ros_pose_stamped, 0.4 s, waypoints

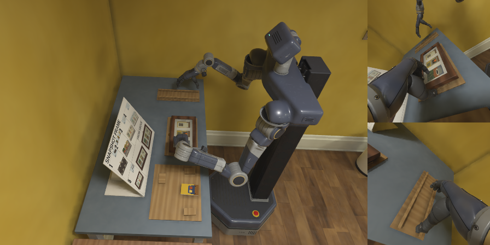R 432 -380 886, 1 0 -100, 100 0 1, 96, tips 15 -18 120, 21 112 121, 4 112 122, -13 112 119, -29 110 98. L 452 113 864, 1 -27 -96, -8 96 -27, 32, tips 15 -14 125, 15 -80 126, 7 -44 74, -10 -40 66, -21 -39 59. Base. Camera 480 993 1951, -2 -70 -72, -100 -2 4
right_pose: {position: {x: 0.4320, y: -0.3796, z: 0.8857}, orientation: {x: 0.707, y: 0.707, z: 0.004, w: 0.004}}
right_gripper: {position: 0.0960}
right_thumb: {thumb_x: 0.0153, thumb_y: -0.0183, thumb_z: 0.1198}
right_index: {index_x: 0.0209, index_y: 0.1119, index_z: 0.1206}
right_middle: {middle_x: 0.0041, middle_y: 0.1124, middle_z: 0.1221}
right_ring: {ring_x: -0.0128, ring_y: 0.1125, ring_z: 0.1187}
right_little: {little_x: -0.0286, little_y: 0.1099, little_z: 0.0983}
left_pose: {position: {x: 0.4516, y: 0.1135, z: 0.8644}, orientation: {x: -0.039, y: 0.990, z: -0.135, w: 0.002}}
left_gripper: {position: 0.0324}
left_thumb: {thumb_x: 0.0148, thumb_y: -0.0144, thumb_z: 0.1250}
left_index: {index_x: 0.0150, index_y: -0.0798, index_z: 0.1258}
left_middle: {middle_x: 0.0065, middle_y: -0.0436, middle_z: 0.0744}
left_ring: {ring_x: -0.0097, ring_y: -0.0401, ring_z: 0.0660}
left_little: {little_x: -0.0211, little_y: -0.0393, little_z: 0.0594}
base: {forward: 0.0000, left: 0.0000, turn_left: 0.000}

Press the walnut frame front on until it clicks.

right_pose: {position: {x: 0.4326, y: -0.3655, z: 0.8857}, orientation: {x: 0.707, y: 0.707, z: 0.004, w: 0.004}}
right_thumb: {thumb_x: 0.0154, thumb_y: -0.0179, thumb_z: 0.1198}
right_index: {index_x: 0.0209, index_y: 0.1117, index_z: 0.1199}
right_middle: {middle_x: 0.0041, middle_y: 0.1121, middle_z: 0.1223}
right_little: {little_x: -0.0286, little_y: 0.1098, little_z: 0.0984}
left_pose: {position: {x: 0.4388, y: 0.1810, z: 0.9029}, orientation: {x: -0.238, y: 0.966, z: -0.096, w: 0.020}}
left_gripper: {position: 0.0569}
left_thumb: {thumb_x: 0.0148, thumb_y: 0.0024, thumb_z: 0.1248}
left_index: {index_x: 0.0149, index_y: -0.0962, index_z: 0.1258}
left_middle: {middle_x: 0.0057, middle_y: -0.0436, middle_z: 0.0742}
left_ring: {ring_x: -0.0097, ring_y: -0.0401, ring_z: 0.0658}
left_little: {little_x: -0.0208, little_y: -0.0394, little_z: 0.0595}
base: {forward: -0.0003, left: 0.0000, turn_left: 0.000}
